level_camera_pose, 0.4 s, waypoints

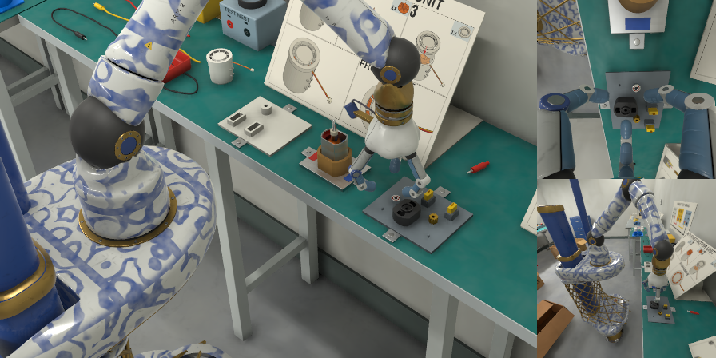R 145 968 1034, 0 100 0, 97 0 23, 53, tips 0 -35 136, 30 17 136, -30 17 136. Base. Camera 1031, -5 67 74, 100 7 0
R536742509500600500597500523053t500500500i500500500m500500500 B500500500

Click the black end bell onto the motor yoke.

R542747502501600500597499523054
